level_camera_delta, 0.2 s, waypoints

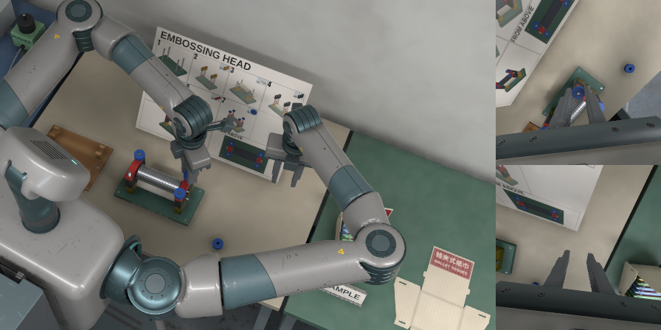R 246 1506 826, 0 100 0, 98 1 -18, 38. L 6 1498 823, 0 100 0, 42 0 -91, 25. Base. Camera 1617, 9 86 49, 99 -10 0

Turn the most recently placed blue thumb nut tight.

R500500500 L500500500500487500475 B500500500
